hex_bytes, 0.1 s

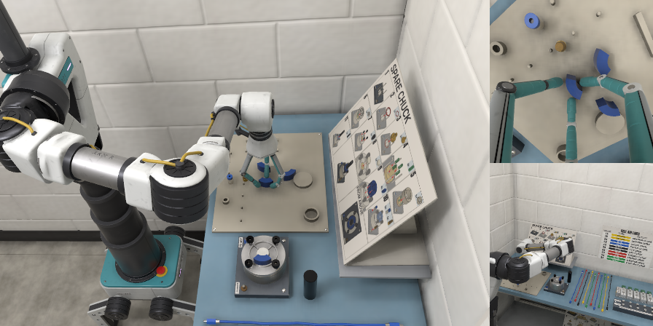R -38 1050 814, 0 100 0, 93 0 37, 32, tips 0 -22 199, 19 11 199, -20 12 200. Base. Camera 1073, -7 76 64, 100 9 0

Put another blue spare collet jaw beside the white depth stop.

800800800800800800DEC8008208007E77F38008207EE800800800800
